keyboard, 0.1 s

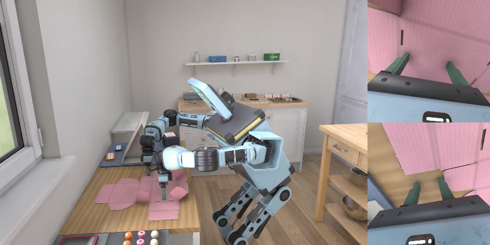R -239 755 1563, -1 100 0, 4 0 -100, 45. L -126 752 1305, -2 100 0, -7 0 100, 94. Base. Camera 1567, -1 27 96, 100 3 0

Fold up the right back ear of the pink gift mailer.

R> d1 r7 s2
